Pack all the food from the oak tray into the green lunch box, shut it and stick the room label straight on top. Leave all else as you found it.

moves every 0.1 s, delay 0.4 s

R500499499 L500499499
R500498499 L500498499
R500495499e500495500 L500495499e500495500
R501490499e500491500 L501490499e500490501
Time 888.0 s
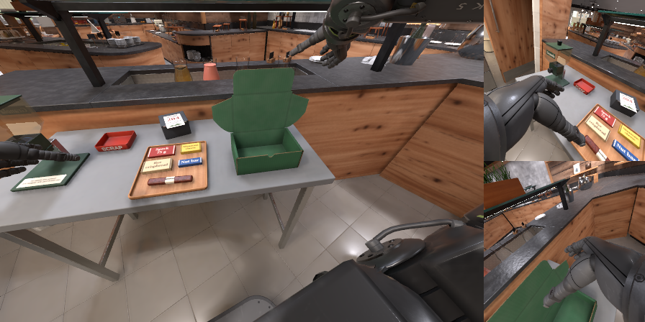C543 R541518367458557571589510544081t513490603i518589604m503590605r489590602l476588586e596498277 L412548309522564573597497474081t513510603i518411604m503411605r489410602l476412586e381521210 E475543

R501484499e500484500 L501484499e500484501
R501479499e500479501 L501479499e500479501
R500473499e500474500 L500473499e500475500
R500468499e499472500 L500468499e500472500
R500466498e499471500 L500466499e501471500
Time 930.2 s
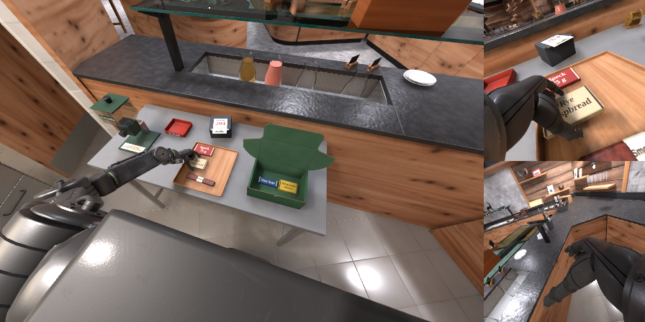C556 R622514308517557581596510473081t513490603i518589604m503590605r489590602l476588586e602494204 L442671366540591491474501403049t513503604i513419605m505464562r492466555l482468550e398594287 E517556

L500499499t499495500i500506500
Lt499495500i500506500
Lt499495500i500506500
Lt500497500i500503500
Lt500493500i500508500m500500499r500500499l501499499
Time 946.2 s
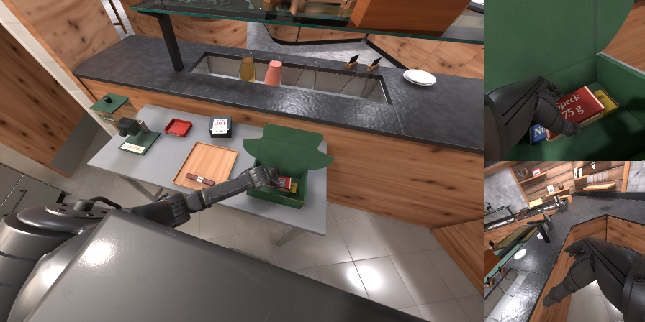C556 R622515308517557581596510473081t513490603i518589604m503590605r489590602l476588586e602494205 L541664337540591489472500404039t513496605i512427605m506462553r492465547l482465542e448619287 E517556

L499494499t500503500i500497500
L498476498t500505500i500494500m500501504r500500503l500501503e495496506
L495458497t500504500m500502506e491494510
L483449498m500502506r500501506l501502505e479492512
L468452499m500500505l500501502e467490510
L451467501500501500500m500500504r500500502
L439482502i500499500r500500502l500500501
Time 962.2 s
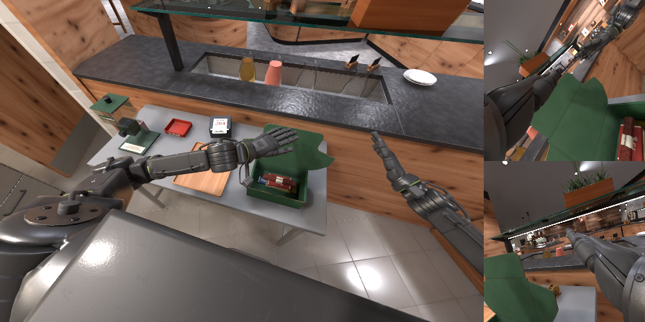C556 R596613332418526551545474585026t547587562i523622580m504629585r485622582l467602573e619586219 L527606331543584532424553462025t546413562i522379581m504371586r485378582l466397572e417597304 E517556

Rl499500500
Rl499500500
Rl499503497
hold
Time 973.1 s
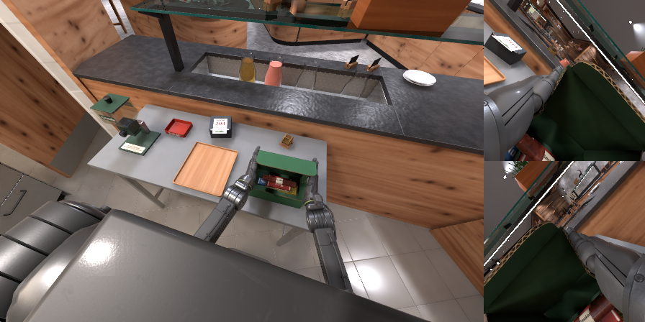C556 R554634333438502578578503562024t548588560i523621581m504629585r485622582l467603571e563625212 L528634341594502533533496406022t547411560i522382584m504371586r485378582l466397572e454626244 E517556

R501514481496485482500t498498504 L488514485506515517500t500502504i500498497
R503513484495485480500 L488512488506515520500
R504513486494486478500t499497504 L489513490507514521500t500502504i500500499
R504513487494487477500t503496504 L489514491507513522500t499502504
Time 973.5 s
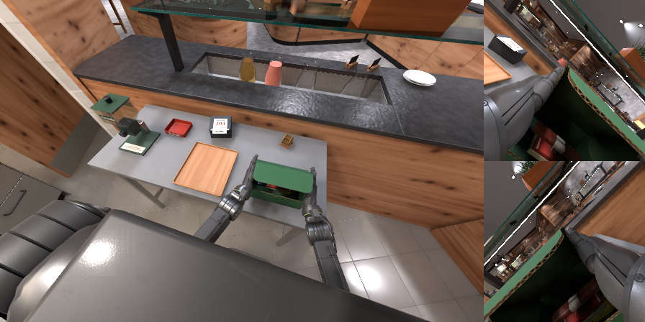C556 R552640324433507574574496567023t546589561i523621581m504629585r485622582l467603571e566623204 L524640332596507526526504403023t545411561i522381584m504371586r485378582l466397572e444625241 E517556

R504513488494488476500t503496505 L490514492508512523500t500503504i500500499
R504511491494488477500 L491511495508512522500t501503504i500499499
R504501498494485482500t505496504 L493502501505515518500t504504504i501497496
R506491504494481489500t506496504 L496491507501519512500i501496495
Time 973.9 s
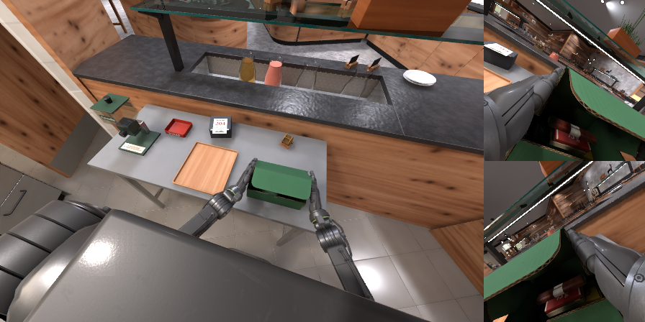C556 R554645319427526563561485578023t541589562i523621581m504629585r485622582l467603571e582618203 L520645329596527513509514401022t544412562i522382585m504371586r485378582l466397572e429623248 E517556

R509483510494477495500t507496504 L497484513497523508500
R511482513493475498500t509495504 L497482517495525505500t508505503i500498497
R512484512493478501500t511494504e551450550 L496484517493522503500i500500499
R512486511494482503500 L496487516493518501500t510506504
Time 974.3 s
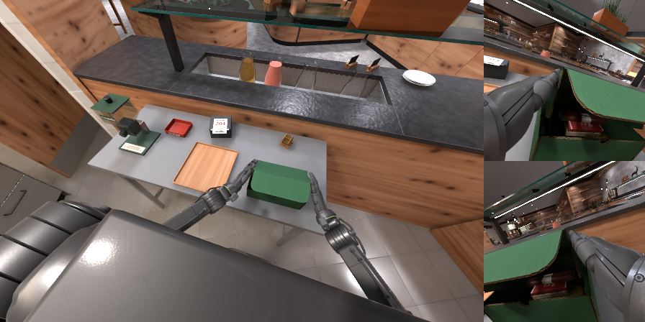C556 R556646317425543550546479586023t539589562i523621581m504629585r485622582l467603571e597611208 L517646329590544502492521402022t541411562i522382584m504371586r485378582l466397572e418619261 E517556

R510488508495485504500t510494503 L495488514493515499500t511506503i500500499
R508488507496486504500 L495488512494513498500t508504501i500497496
R506491504497490503500t505497502 L495491509496509499500
Rt499502498 Lt498498498
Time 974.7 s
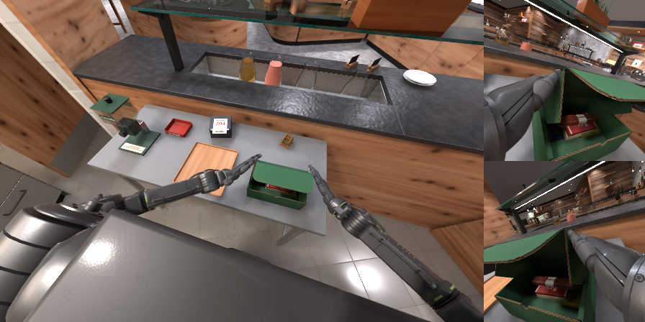C556 R559641320416544532527484595024t543588564i523621581m504629585r485622582l467603571e611599218 L517641332587545481471516406023t543412563i522382585m504371586r485378582l466397572e409608282 E517556

Rt496504497 Lt495496498
hold
R500499499t497503498
hold
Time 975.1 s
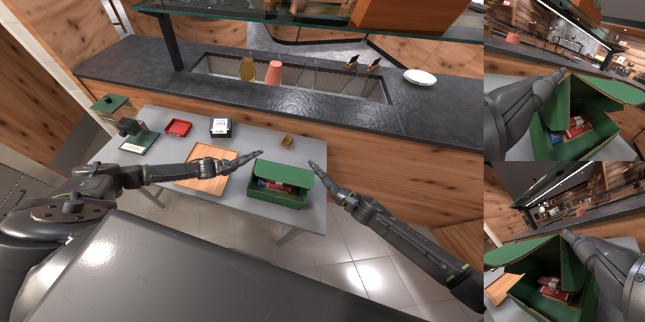C556 R561638322411541518515489598030t551583566i523621581m504629585r485622582l467603571e617591228 L516638335585542467459511409027t552417565i522382585m504371586r485378582l466397572e408595299 E517556

R500499500500499499500 L499499500501500501500
R501498502499493496500 L496496503506499504500
R502496505498487493500 L493492505513499508500
R502496508496482490500 L493486500518498511500
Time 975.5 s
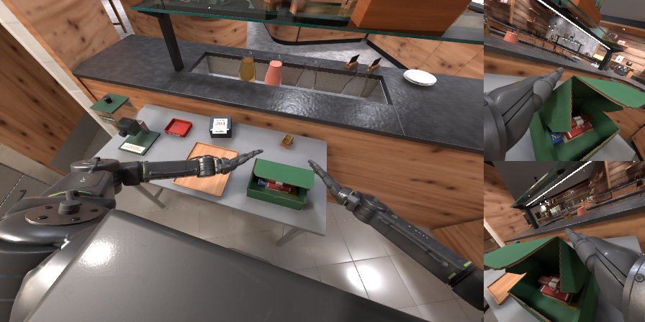C556 R561638322411541517514490599025t547587563i523621581m504629585r485622582l467603571e618590229 L516638335584542466458510410024t547413563i522382585m504371586r485378582l466397572e408592301 E517556

R501498509495480488500 L496482493520498513500
R500502510493479487500 L499480484521498513500
R499504510492479487500 L502479479521498513500
R497506511491479487500 L505480475522498513500e497517477
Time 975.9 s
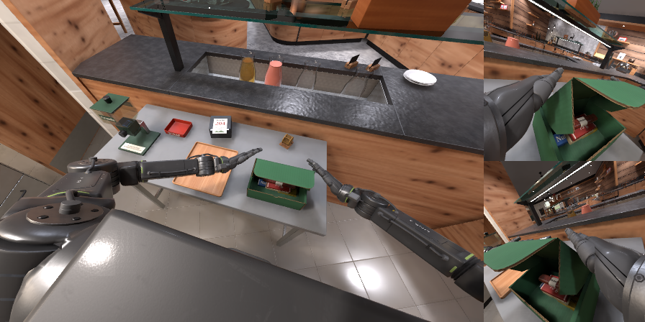C556 R562637323411545509505490599025t547587562i523621581m504629585r485622582l467603571e619588232 L514637337582548470459515410024t547413563i522382585m504371586r485378582l466397572e407592300 E517556

R496507512491479488500 L507482474522498513500
R495507512491479488500 L509486473522497513500
R495507512491479488500 L510491472521497513500
R494507512491479488500 L513495471521497513500
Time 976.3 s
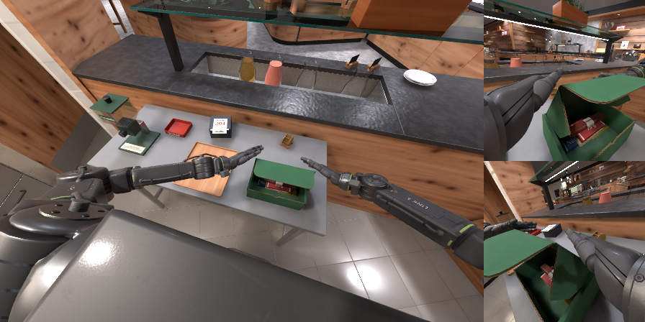C556 R562639325418556486481498598025t547587562i523621581m504629585r485622582l467603571e619581244 L514631333574565485457529414024t547413563i522382585m504371586r485378582l466397572e403594295 E517556

R494509511492480488500 L514499470521498513500
R494515507497482487500 L516502469521498513500
R494521503502485488500 L517505469521498513500
R496518500504490491500 L518508469521498513500
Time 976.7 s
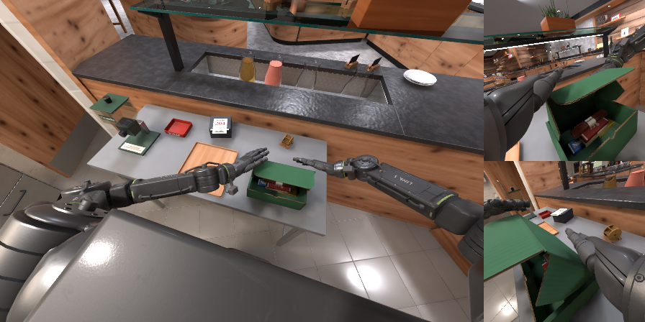C556 R561641328432563462460512591025t547587562i523621581m504629585r485622582l467603571e614577259 L517628325564577504454542422024t547413563i522382585m504371586r485378582l466397572e404600288 E517556

L519509468521497513500
L519510468522497513500
R499501499 L518509469521498513500
R499500499 L513506478515499509500
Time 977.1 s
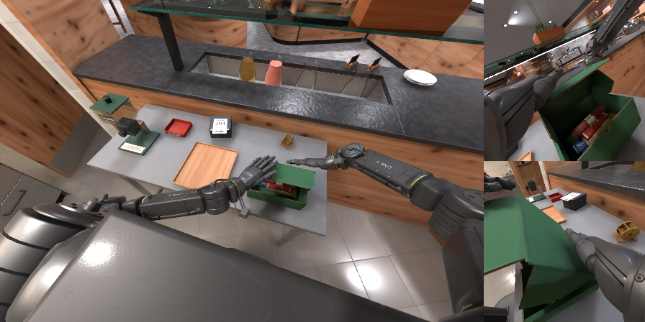C556 R560648330451570448445521581025t547587562i523621581m504629585r485622582l467603571e605577271 L522629315550582526448553433024t547413563i522382585m504371586r485378582l466397572e413611279 E517556

L507503487
Le505502500
hold
hold
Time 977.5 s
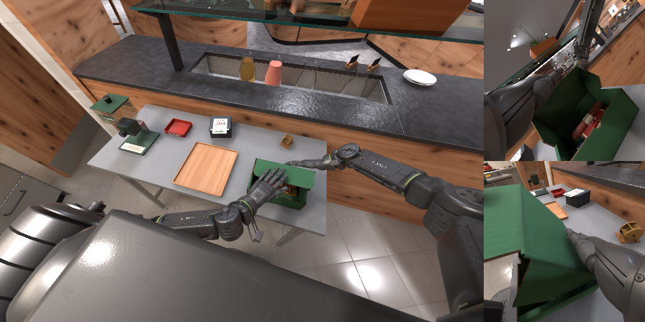C556 R559649330453571448444521580025t547587562i523621581m504629585r485622582l467603571e605577272 L527632308539581544443559443024t547413563i522382585m504371586r485378582l466397572e419617273 E517556

L500499499500500500500
hold
hold
R499502497503500499500 L499513496
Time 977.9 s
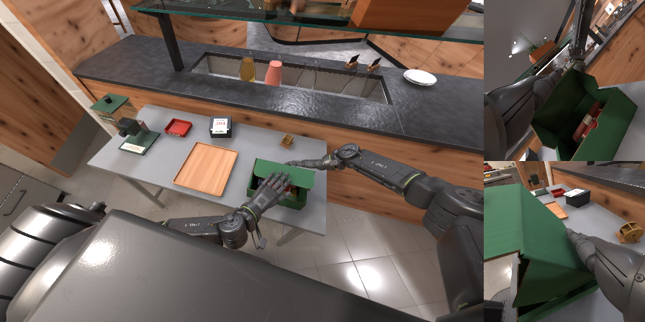C556 R559649330453571448444521580025t547587562i523621581m504629585r485622582l467603571e605577272 L528633306537580548442560445024t547413563i522382585m504371586r485378582l466397572e422619271 E517556

R498504496506500498500 L498526492500499500500
R498506495510500497500 L496534488499499500500
R498507495513500496500 L495536485498500501500i501498497
R498507495515500496500 L495534486497500501500i501498497e498500490
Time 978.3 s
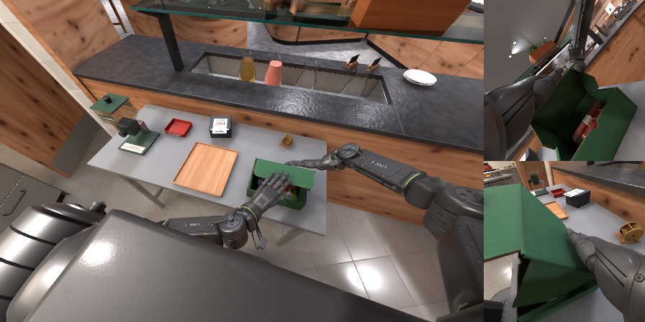C556 R559649330453572449444521580025t547587562i523621581m504629585r485622582l467603571e605577272 L528633306537580548442560445024t547413563i522382585m504371586r485378582l466397572e422619270 E517556

R499507496515500496500 L496533488495500502500i501498497
R499507497513500496500 L497530493494500502500i501498496
R499506498511500497500 L499528497493500502500i500500499
R499504499509500497500 L500523502493500502500
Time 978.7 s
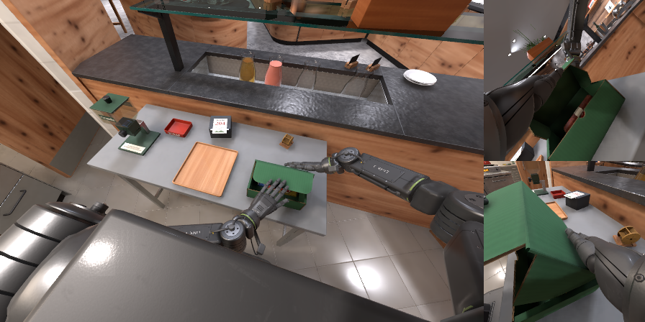C556 R559651329456578456444514582025t547587562i523621581m504629585r485622582l467603571e607577269 L527643302536580547442559444024t547413563i522381583m504371586r485378582l466397572e422620266 E517556

R499503499508500498500 L501520505493500502500
R499503499506500498500 L502515508494500502500i500497496m500502502r499502503
R499502499505500499500 L502511510494500502500r499503503
R499502499504500499500 L502508509494500502500m500502503r499503503
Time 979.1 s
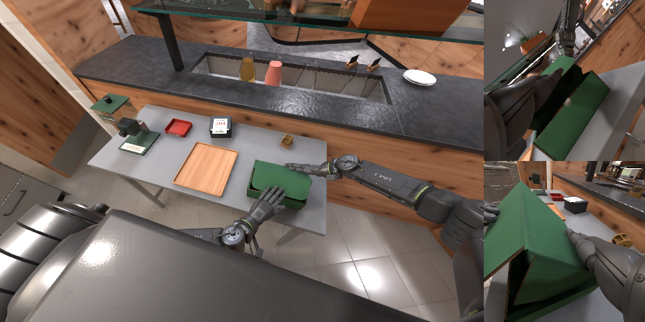C556 R559654329459586469445504583025t547587562i523621581m504629585r485622582l467603571e610578265 L527653300535584542441554441024t547413563i522382585m504370584r486377580l466397572e422620264 E517556

R500503499505500499500 L501507507495500502500
R500505499509500497500 L500510502r499504505
R500508498513499496500 L499513498m500501501r499504504
R499509498516499495500 L498513495m500499498r499504505
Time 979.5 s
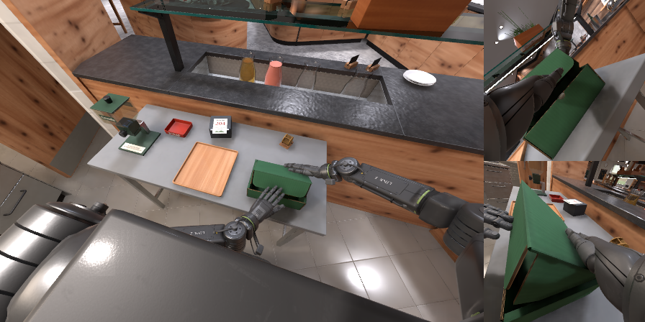C556 R559655330460588474445499583025t547587562i523621581m504629585r485622582l467603571e611578263 L527657303534587537440550438024t547413563i522382584m504371585r485376579l466397572e423621267 E517556

R499511498517500495500 L498511493r498505505
R499510499517500495500 L497509492m500499499r498504505
R500510500516500495500t500499502 L497505491r498503503
R500510500516500495500i499499501 L496501487e496499496
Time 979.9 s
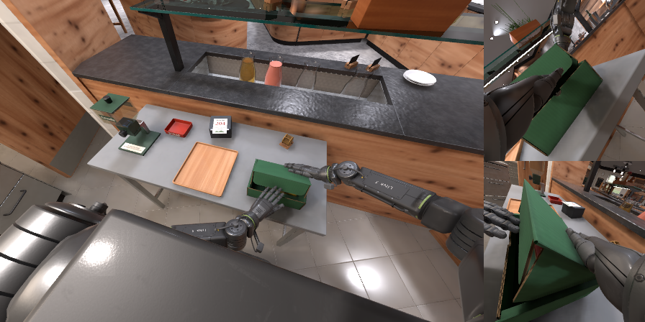C556 R559657330463592485444491583025t547588561i523621581m504629585r485622582l467603571e612580260 L527661303533588535439548437024t547413563i522382584m504372587r486378581l466397572e424621266 E517556

R500511501517500494500t500498502i500499501 L493497483499499500500r498500500e493498493
R500512501519500494500 L486492485500497499500r498498498e488496491
R500510500518499494500t500498502 L479488491501495499500m500500499r500497497
R502499496507498497500t499498502 L472485502502492499500r501497496
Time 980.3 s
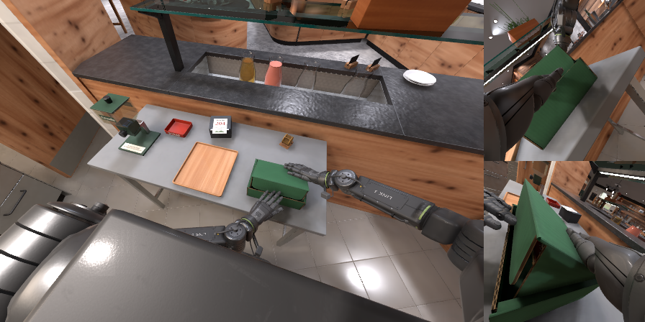C556 R559659331467594500444481581024t547588561i523621581m504629585r485622582l467603571e613582257 L527663301532588535439548437024t547413563i522381584m504371586r486383587l466397572e424621265 E517556

R505486490494497500500 L468483512502490499500r501497497
R508475480484496502500t501499501 L467483518502489499500i500500499
R510470471481495503500t500501500 L467483522503489499500
R511470457483494503500t501501499 L467483522503488499500m500500501e480488502
